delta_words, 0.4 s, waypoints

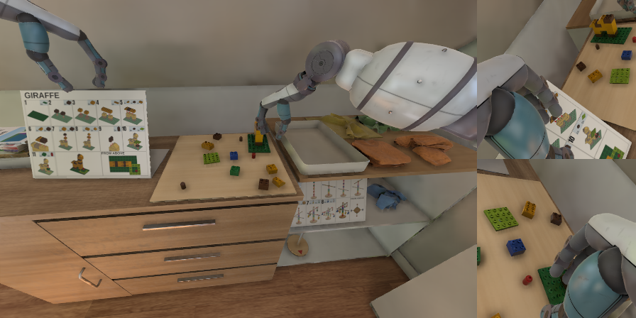R 117 259 514, 0 100 0, -71 0 71, 40, tips 21 27 153, 30 88 154, 6 88 154. L -400 82 446, 0 100 -2, -60 -1 -80, 46, tips 22 -25 153, 29 -91 154, 5 -91 154. Base. Camera 1247, 0 59 80, 100 0 0

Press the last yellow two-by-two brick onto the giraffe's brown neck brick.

R right 12 down 44 near 57 cw 26 tipleft 1 open 1t500499500i500500500m500500500 L right 0 tipaway 0 open 1t500500500i500500500m500500500 B500500500
